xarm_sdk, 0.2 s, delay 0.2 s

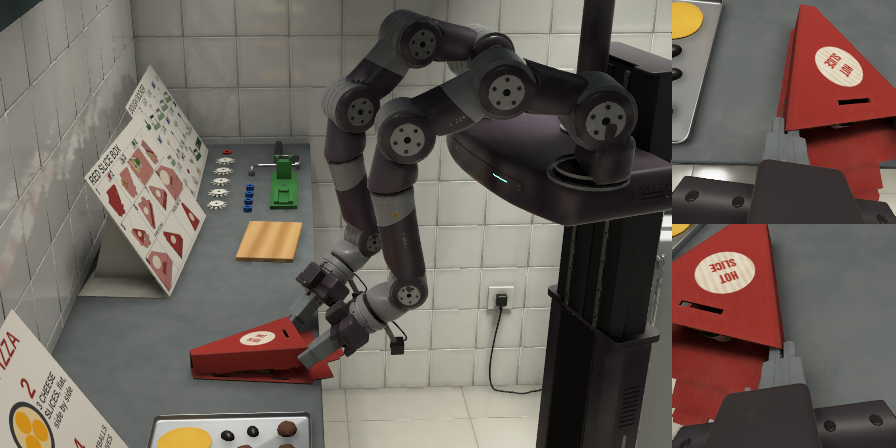R 469 -129 922, 76 21 -62, 27 -96 1, 2. L 488 37 950, 70 -28 -65, -41 -91 -4, 2. Base. Camera 917 1355 1824, -31 -86 -41, -94 34 0
right.set_servo_cartesian([469.1, -129.2, 921.7, 179.4, -51.8, 16.0])
right.set_gripper_position(17)
left.set_servo_cartesian([488.1, 37.1, 949.9, -176.1, -49.3, -27.0])
left.set_gripper_position(19)
base.move(0.0, 0.0, 0.0)

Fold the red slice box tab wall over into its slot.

right.set_servo_cartesian([469.3, -128.5, 921.8, 179.5, -51.8, 15.9])
right.set_gripper_position(0)
left.set_servo_cartesian([487.8, 37.1, 944.8, -178.7, -49.5, -25.1])
left.set_gripper_position(4)
